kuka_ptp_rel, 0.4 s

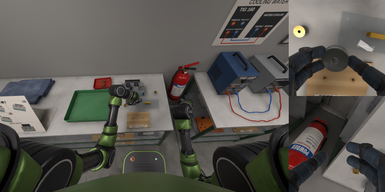R joints -7 -18 134 -42 -72 -112, 461 -258 979, 45 -4 -89, -49 82 -29, 27, tips 0 -23 145, 12 22 147, -12 22 146. L joints -10 3 116 39 -95 113, 496 76 956, 18 -4 -98, 7 -100 5, 31, tips 0 23 144, 12 -24 146, -12 -24 146. Torso joints 668. Base. Head 0 57. Camera 102 0 1661, 54 0 -84, 0 -100 0

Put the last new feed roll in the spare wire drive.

R: PTP_REL {A1 -0.01, A2 -0.05, A3 0.05, A4 -0.01, A5 0.00, A6 0.01}
R: GRIP(27.3)
L: PTP_REL {A1 4.24, A2 13.18, A3 -14.23, A4 -1.31, A5 -2.41, A6 1.90}
L: GRIP(15.6)
